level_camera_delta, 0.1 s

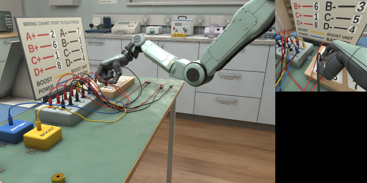R -145 310 1069, -15 83 -53, -97 -2 24, 0, tips 22 43 129, 25 68 131, 8 54 75, -13 52 68. Base. Camera 1084, 0 30 95, 100 -1 0

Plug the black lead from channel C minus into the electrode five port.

R500504500501500500500t503518490i503483489m500500500r500500500 B500500500
